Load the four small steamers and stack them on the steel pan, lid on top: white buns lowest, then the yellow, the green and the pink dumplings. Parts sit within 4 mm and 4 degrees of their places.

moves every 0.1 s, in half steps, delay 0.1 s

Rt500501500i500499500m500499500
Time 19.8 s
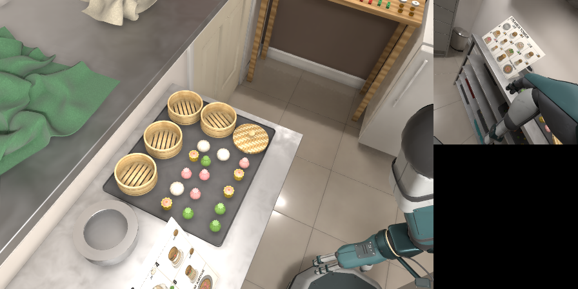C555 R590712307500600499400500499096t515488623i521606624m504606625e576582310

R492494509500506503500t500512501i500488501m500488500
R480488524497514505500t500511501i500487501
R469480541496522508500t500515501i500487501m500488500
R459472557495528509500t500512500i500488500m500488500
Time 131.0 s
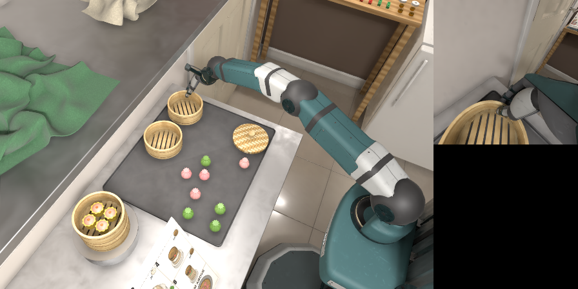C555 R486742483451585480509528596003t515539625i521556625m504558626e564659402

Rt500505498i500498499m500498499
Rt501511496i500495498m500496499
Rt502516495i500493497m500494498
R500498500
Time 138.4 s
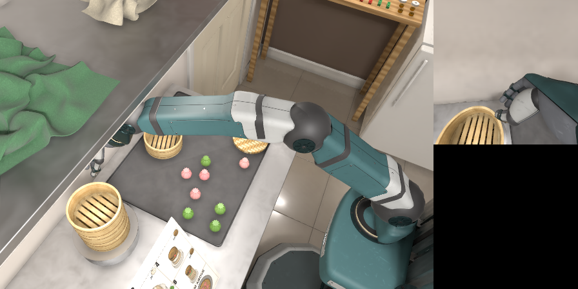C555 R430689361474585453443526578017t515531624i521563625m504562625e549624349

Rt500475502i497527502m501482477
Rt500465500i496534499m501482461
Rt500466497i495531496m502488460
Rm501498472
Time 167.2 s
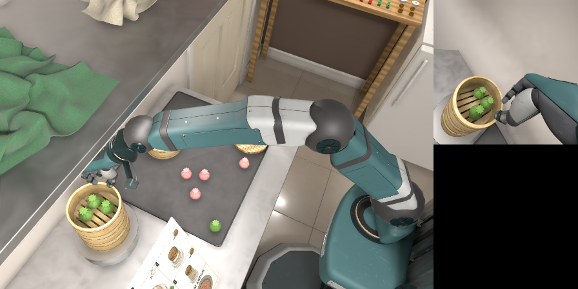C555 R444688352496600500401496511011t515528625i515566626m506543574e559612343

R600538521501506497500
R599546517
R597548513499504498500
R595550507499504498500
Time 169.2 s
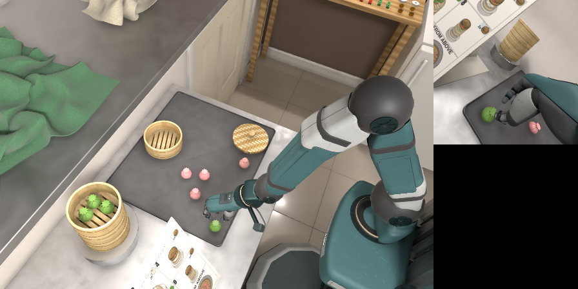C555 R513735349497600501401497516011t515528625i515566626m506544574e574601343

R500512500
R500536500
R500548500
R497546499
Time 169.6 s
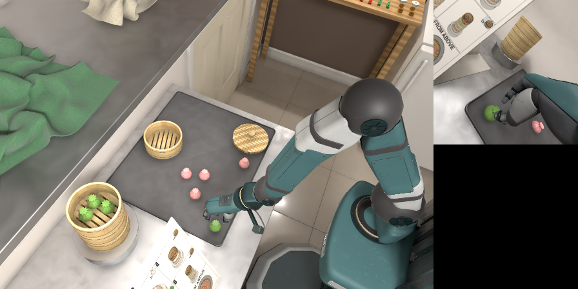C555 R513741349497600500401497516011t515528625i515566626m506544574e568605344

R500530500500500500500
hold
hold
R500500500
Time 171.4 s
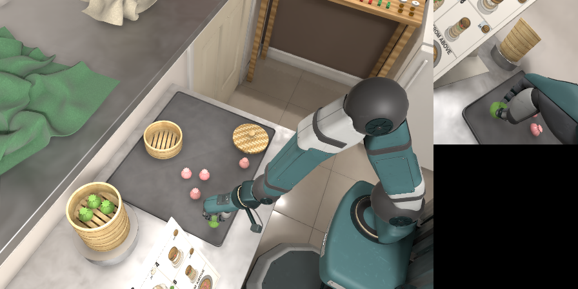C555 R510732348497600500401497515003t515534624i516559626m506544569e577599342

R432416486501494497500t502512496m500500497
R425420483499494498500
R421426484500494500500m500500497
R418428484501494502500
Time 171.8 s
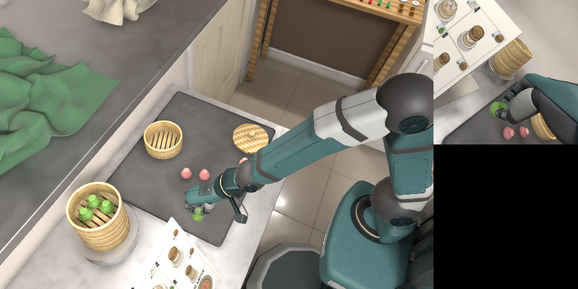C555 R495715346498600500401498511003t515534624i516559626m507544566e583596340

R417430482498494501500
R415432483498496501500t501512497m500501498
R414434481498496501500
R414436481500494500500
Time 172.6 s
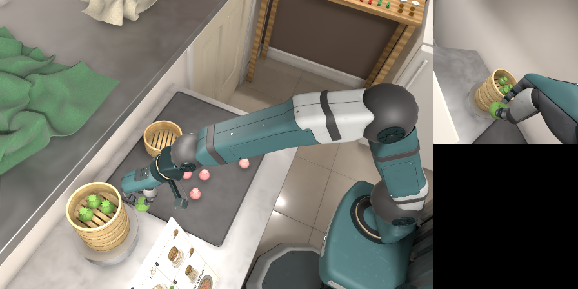C555 R459687338497600500400497504003t515534625i516559626m507545563e570603338

R401462480500496500500
R410486482501496502500
R427522485
R453544489499498503500
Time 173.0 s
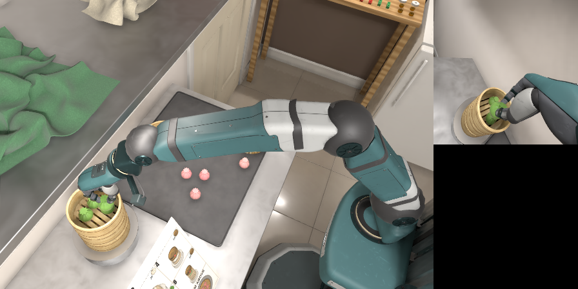C555 R440682335498600500400498501003t515534625i516559626m507545563e555615337

R477546494
R494532499
R501516502
hold
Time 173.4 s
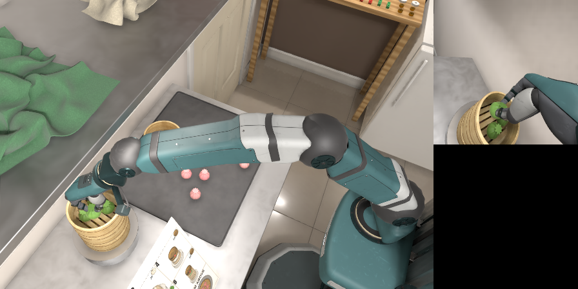C555 R435690334497600500400497501003t515534625i516559626m507545563e552619337

R500500500
hold
R500512500
R501536502
R503552501
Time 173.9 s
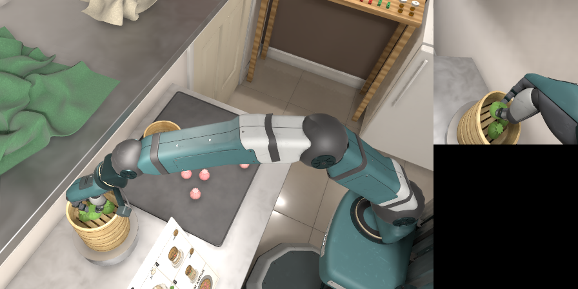C555 R435692334497600500400497501003t515534625i516559626m507545563e551620337

R502552499
R500540500
R500528500
R501516502
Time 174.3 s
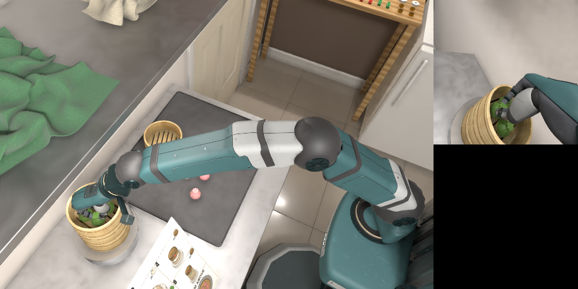C555 R436702334497600500400497501003t515534625i516559626m507545563e549622337

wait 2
R500500500
hold
Rt501506498i501495498
Rt500499500i500499500
Rt500498500i500502500
Rt500496500i499504500
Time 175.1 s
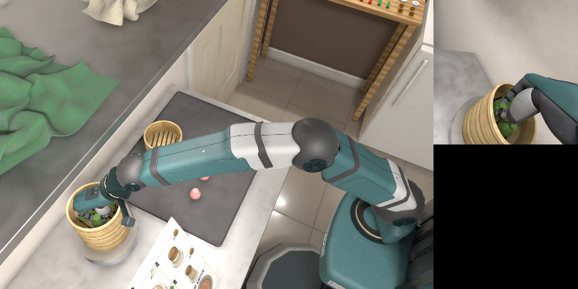C555 R436703334497600500400497501006t515532625i516560626m507545563e549622337

Rt500495500i499506500m500500502
Ri499506500m500499506
Rt500498500i500503500m500499504
Rm500499507
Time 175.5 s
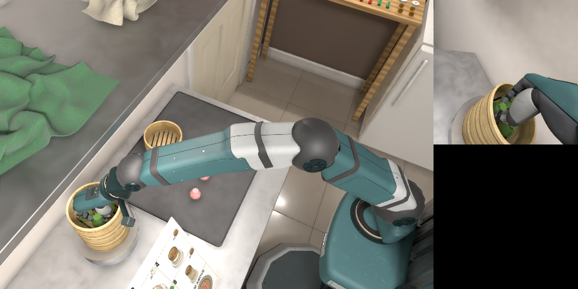C555 R436703334497600500400497501013t515528625i515566626m507544567e549622337

R500492500i500499500
R500480500m500500505
R501460502499500496500t500501500m500500503
R501438504499502488500
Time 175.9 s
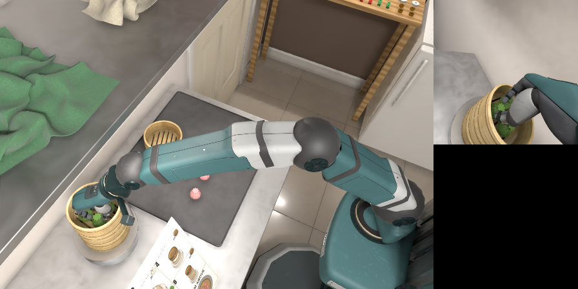C555 R436699334498600500400498501012t515528625i515566626m507544573e550621337

R500430517500504478500m499500502
R504438538500506471500
R509456548501506473500
R510472546499506481500
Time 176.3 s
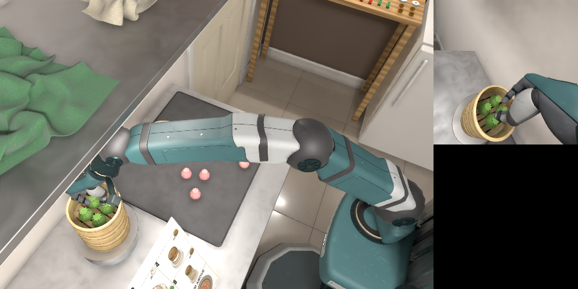C555 R437687340515599499401515504011t515529625i515565626m506544574e546626339

R508486533499506488500
R504494517
hold
hold
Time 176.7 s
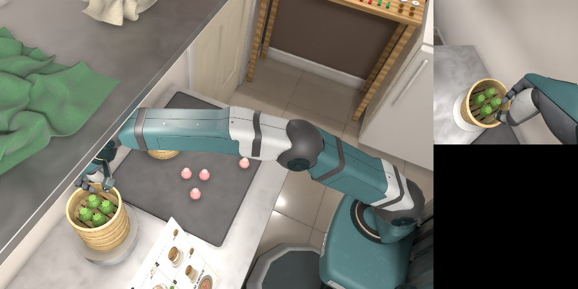C555 R438685344520598498402520507011t515529625i515565626m506544574e545629341

hold
Rt500499500i500502500
Rt500490502i500512502m500501512
Rt500476502i502526502m499510532
Rt500467500i502530500m498539547
Rt500468497i502526497m498559539
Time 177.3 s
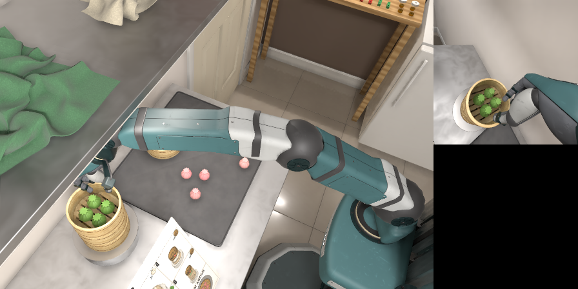C555 R438685344520598499402520507036t515514627i516584628m505546596e545629341

Ri505517496m499553520
Ri503509497m500529504
Ri503505499m500511499
hold
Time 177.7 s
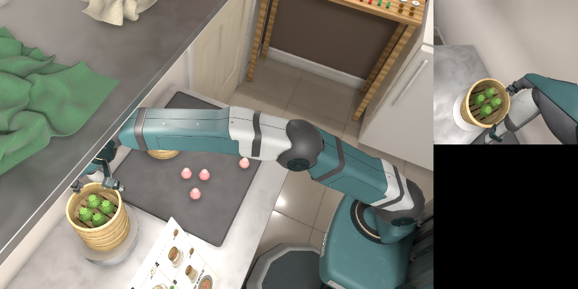C555 R438685344520598499402520507096t515489623i520603625m504603626e545629341

Ri501503499
R502500506t500514502i501490501m500491500
R506498520500504500500t500517501i500484501m500488500
R511500541498510501500m500488500
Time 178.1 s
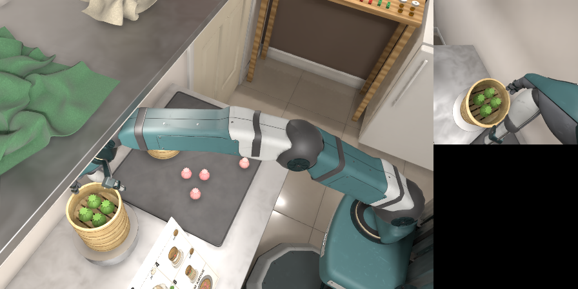C555 R439685345520598499402520507091t515494624i521600625m504601626e545628342

R518510561495520503500t500511500i500489500m500488500
R521520576493528505500t500513500i500488500m500488500
R523526579492532506500t500515500i500488500m500488500
R523528579490534507500t500513500i500489500m500488500
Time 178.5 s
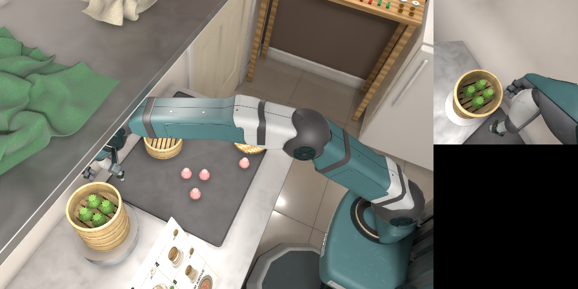C555 R442687358517598492404518522058t515511625i521583626m504586625e550623347

R522528577489536505500t500510500i500488500m500488500
R523530576489538505500t500509500i500488500m500488500
R523530576488536508500t500508500i500493500m500488500
R523530576488536508500t500503500i500494500m500494500
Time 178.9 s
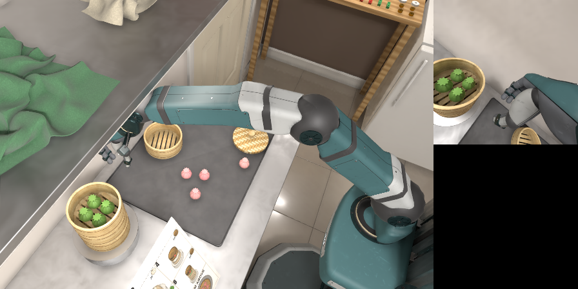C555 R446694373509598481412517545031t515524625i521569626m504571626e553620353

R523530576488536508500t500503500m500495500
R523532576488536508500t500502499i500496499m500499499
R523532576488536508500t500502500i500499500m500498500
R523532576490536510500t500503499i500498499
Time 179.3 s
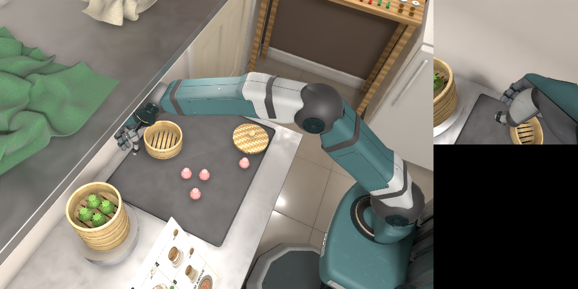C555 R450700388497596472426517565022t515528624i521564625m504566625e556619359

R523532576490536510500t501506498i500496499m500497499
R525534575490536510500t500500501i500501500m500499500
R525534575490536510500t500499501i500502501
R525534575490536510500
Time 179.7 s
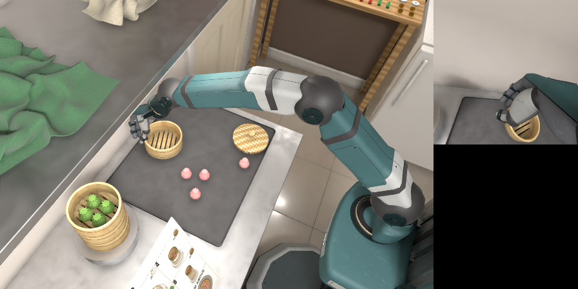C555 R454707403482593467444518581017t515531624i521563625m504564625e557621365

R523534576490536510500t500499500
R525534575490534510500
R525536575491534511500
R526538577489536512500
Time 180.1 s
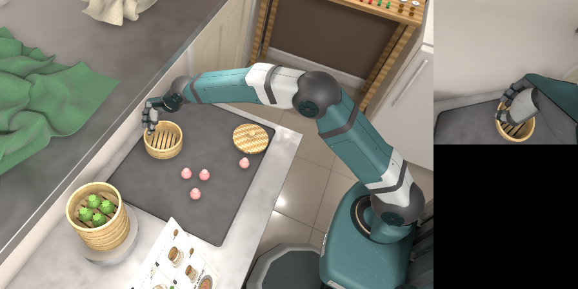C555 R459714418467588466465522591020t515529624i521565626m504564625e558624372

R527540578489536512500
R526542579491534511500
R526544579494528509500
R523542572497520507500
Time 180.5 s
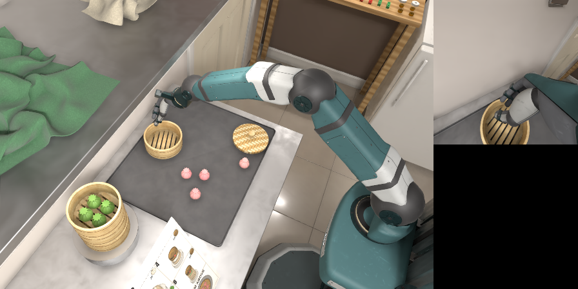C555 R463722434452582470486527595020t515529624i521565626m504564625e558630379

R517538554499512503500
R512528531498506501500
R506514515
hold
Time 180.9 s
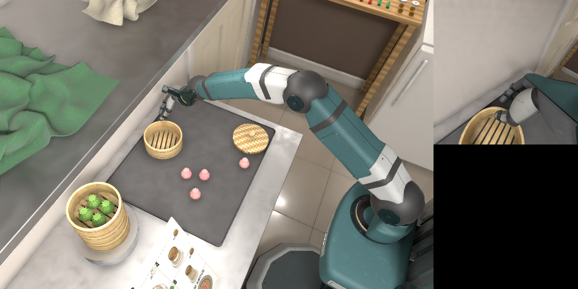C555 R466729443448581472493528596020t515529624i521565626m504564625e557635383

hold
R503500501500500500500
R502508499
R500528500
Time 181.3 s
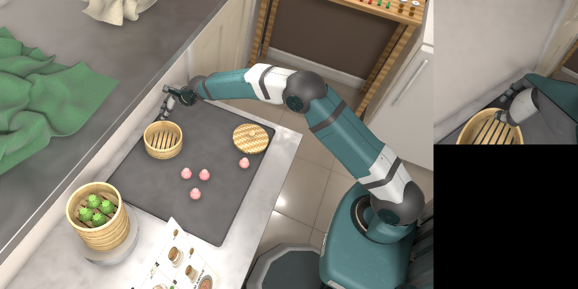C555 R466729444448581473494528596020t515529624i521565626m504564625e557635383

R500546500
R500552500
R500544500501500502500
R500530500
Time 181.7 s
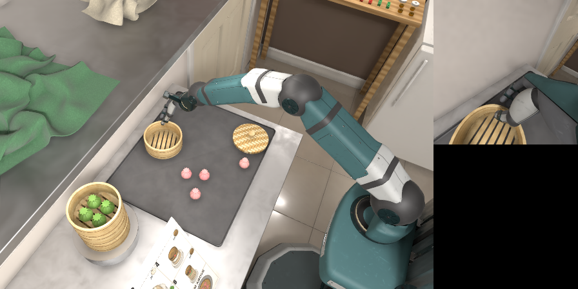C555 R466738444448581473493528596020t515529624i521565626m504564625e555641385

R503520501
hold
hold
R500500500
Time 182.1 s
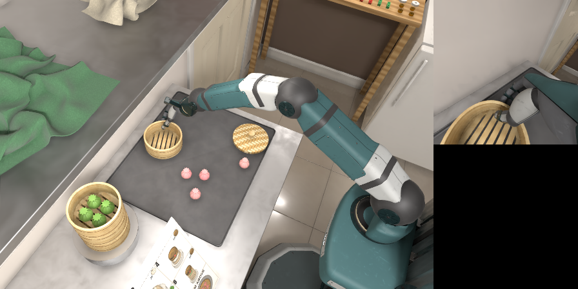C555 R466742444448581473493528596020t515529624i521565626m504564625e555642385

hold
Rt500505500i500494500m500495500
hold
Rt500505500i500494500m500495500
Rt500505500i500493500m500494500
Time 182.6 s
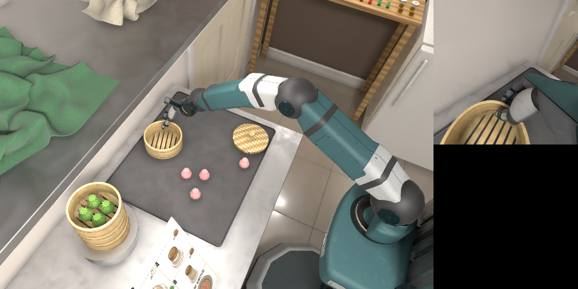C555 R466742444448581473493528596011t515534624i521559626m504560626e555642385

Rt500504500i500494500m500494500
Rt500504500i500493500m500500499
Rt500501500m500499499
Rt500505498i500496498m500497498
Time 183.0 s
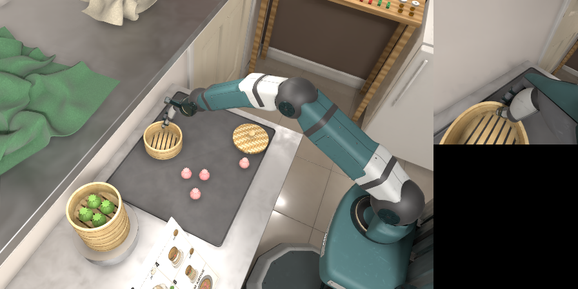C555 R466742444448581473493528596004t515536625i521554627m504558625e555642385

Rt501511496i499492496m501494498
Rt502516494i499491495m501494498
R500494500
R500480500
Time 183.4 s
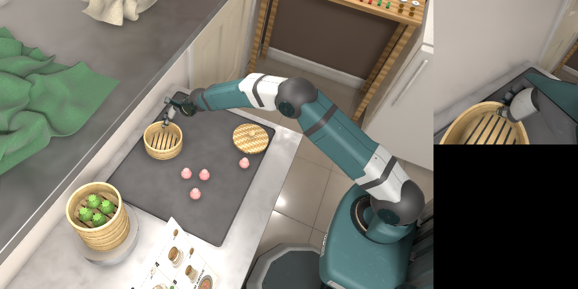C555 R466742444448581473493528596001t515538624i521552625m505555625e555642385

R499462498
R497440495
R494422487499498498500
R489404476499496498500
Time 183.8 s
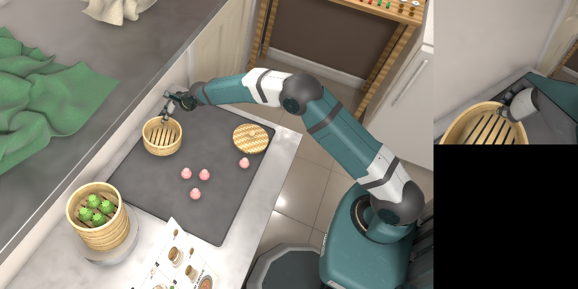C555 R465730443448581473493528596001t515538624i521552625m505556625e557635383

R481400462500494500500
R475404447500490500500
R469412434499488498500
R463420426499488498500
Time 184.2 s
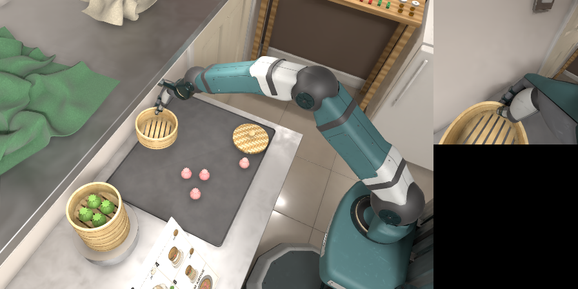C555 R461711433450581470487528595001t515538624i521552625m505555625e560624376

R458428417500486500500
R457434413500484500500
R456440409500484500500
R455444407500484500500
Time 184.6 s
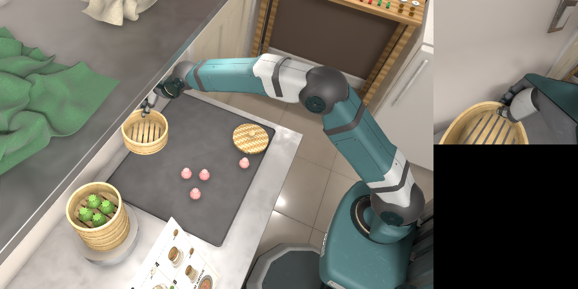C555 R453697415453581465477528593001t515538624i521552625m505555625e560619367

R453448404498484501500
R455452403497484499500
R454454401499484498500t503514495i500492497m500494498
R454456401500484500500
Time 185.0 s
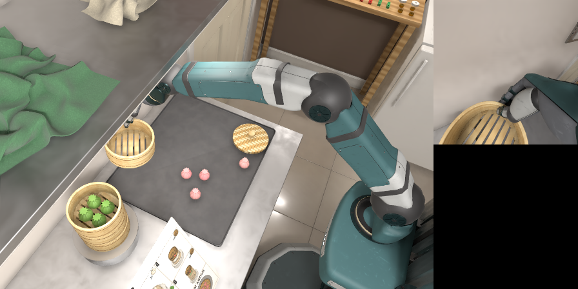C555 R444686396458581459467528590001t515538624i521552625m505555625e558617360

R452458399500484500500
R451462398500484500500
R450466396500482500500
R450474396500482500500
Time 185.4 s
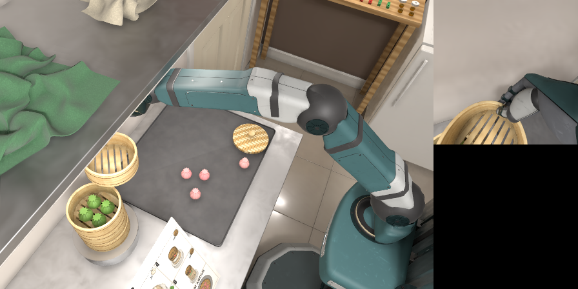C555 R434679375464581454456528585001t516538624i522552625m505555625e554619353

R452484399498484501500
R458504407498486501500
R466520426498490501500
R481532455500494500500
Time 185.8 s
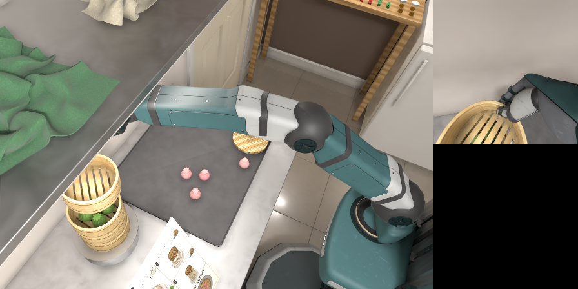C555 R426679357468581451447528580001t516537624i522552625m505555625e548625347

R492532478
R500520493
hold
R499498498500500500500
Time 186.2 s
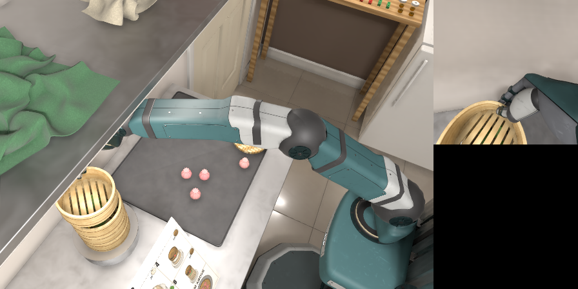C555 R425683354469581450446528580001t516537624i522552625m505555625e547627346

hold
hold
R505512504
R507524507
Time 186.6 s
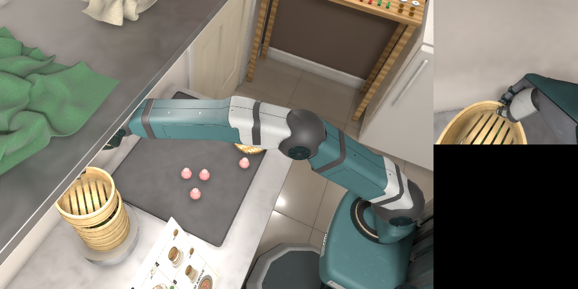C555 R425684355469581450446528580001t516538624i522552625m505555625e547627346

R505530507
R501528502
R500524500
R500516500t503515495m500494497
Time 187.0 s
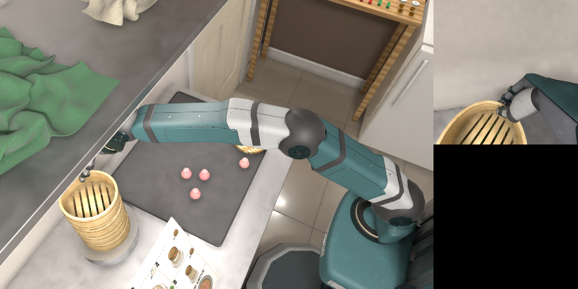C555 R425690355469581451446528580001t516537624i522552625m505555625e546627347

hold
R502502499
hold
hold
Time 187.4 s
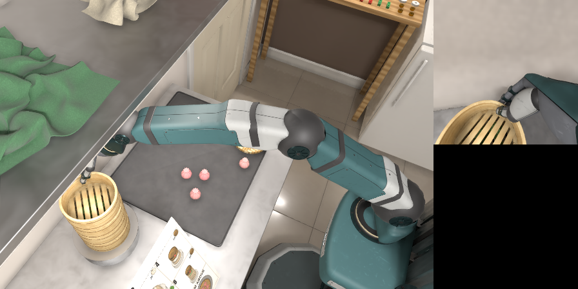C555 R425691355469581451446528580001t516537624i522552625m504554625e546627347

R500500500503496501500
hold
R500498500503496501500
hold
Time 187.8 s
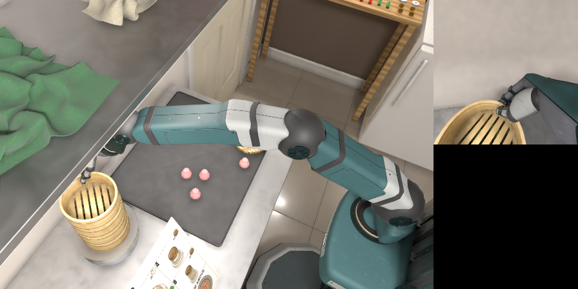C555 R425691355470582451444526579001t516538624i522552625m504554625e546627347

hold
R502500499t501511496i499495498m500496498
Rt500504499i500498499m500499499
Rt500499500i500501500m500501500
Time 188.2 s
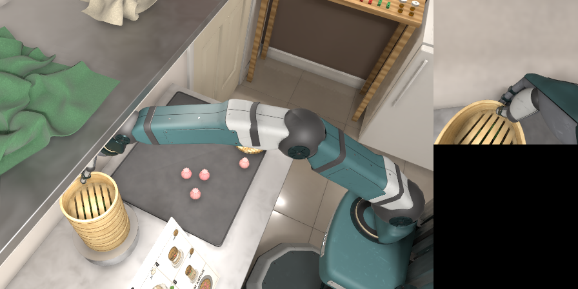C555 R425691356470582452444526579002t516537624i522553625m504555625e547627347

Rt500497500i500503500m500503500
Rt500495500i500505500m500505500
Rt500493500i500509500m500508500
Rt500496500m500506500
Rt499498500i499505500
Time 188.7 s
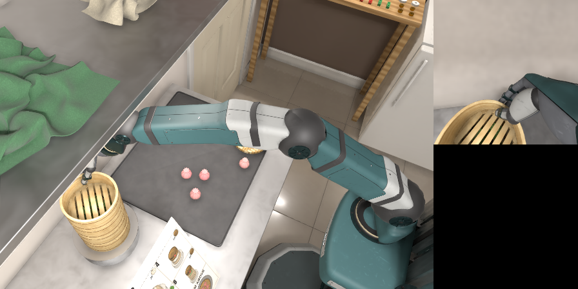C555 R425691355470582451444526579014t516531624i522560625m504561625e547627347

R500498500
R500488500t499501500
R501476502
R502462503
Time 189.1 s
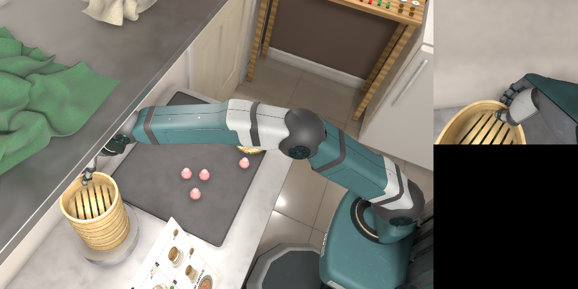C555 R425689355470582451444526579017t515531624i521563625m504563625e547626347

R507450510500502500500
R516450523500504500500
R525456533500506500500
R527470532500506500500
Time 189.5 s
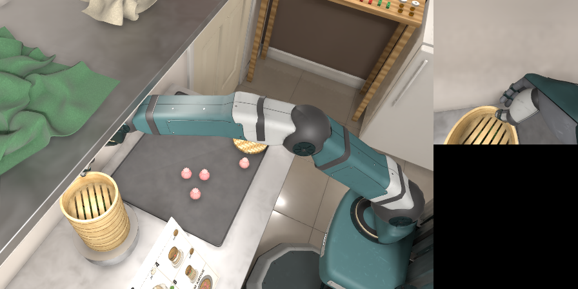C555 R428680359469582452446526580017t515531624i521563625m504563625e550622348

R520480525500504500500
R510490515
hold
hold
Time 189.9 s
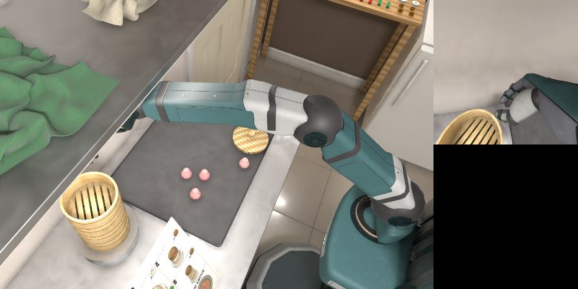C555 R431676363467582453448526581017t515531624i521563625m504563625e553619349

hold
Rt500499500i500502501m500499500
Rt500490502i500512503m500493496
Rt500474502i498528502m501482477
Rt501466500i496534499m502481460
Rt501466497i495531496m502489457
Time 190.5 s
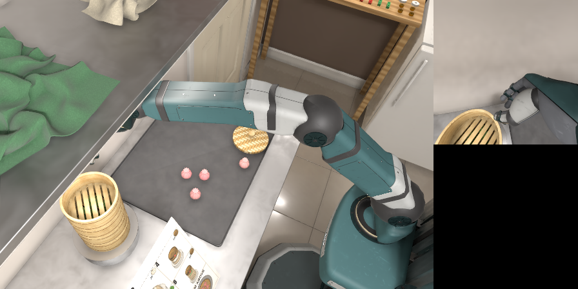C555 R431676363468582453448526581034t515516627i520581628m505550612e553619349

Ri496518496m501498475
Rt500488497m500499490
Rm500500495
hold
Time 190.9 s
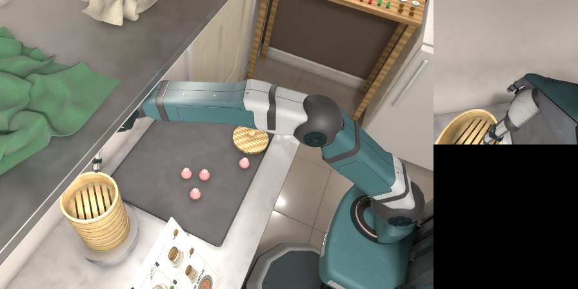C555 R431676363468582453448526581070t516489623i516605624m506543578e553619349

R508504504t500516501i500489501
R517514510500502500500t500518502
R531524517503502501500t500516501i500487501
R544536525506500501500t500513500i500487500
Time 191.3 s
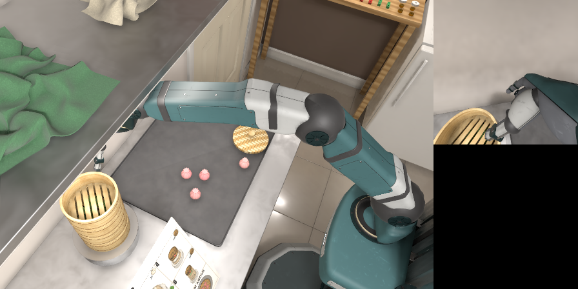C555 R433678364467582453448526582052t516502624i516595625m506543574e555617349

R557546534509496499500t499513500i499486500
R569554540513492498500t500514500i500488500
R573560542516490499500t500512500i500488500
R574562544516488499500t500509500i500488500
